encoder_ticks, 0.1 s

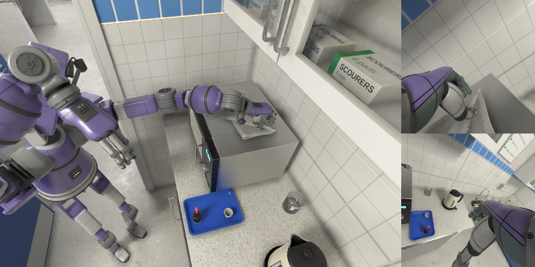R joints 160 12 -80 71 -81 106 -118, 420 18 1457, 0 0 -100, 100 0 0, 96, tips 15 -12 123, 21 106 124, 4 106 125, -13 107 122. L joints 118 46 -77 46 41 -65 46, 684 539 1224, 25 24 -94, -67 -66 -34, 33, tips 15 -23 125, 21 -70 125, 4 -71 125, -12 -71 122. Torso joints 479. Camera 774 -155 1857, -35 59 -73, 86 51 0
3870,2180,1137,2858,1123,3254,706,96,15,-12,123,21,106,124,4,106,125,-13,107,122,3391,2574,1171,2567,2518,1308,2572,33,15,-23,125,21,-70,125,4,-71,125,-12,-71,122,479

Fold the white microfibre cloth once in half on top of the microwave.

3870,2180,1137,2858,1123,3254,706,96,15,-12,123,21,106,124,4,106,125,-13,107,122,3395,2572,1173,2562,2519,1307,2567,32,15,-22,124,21,-71,125,4,-71,125,-13,-71,122,479
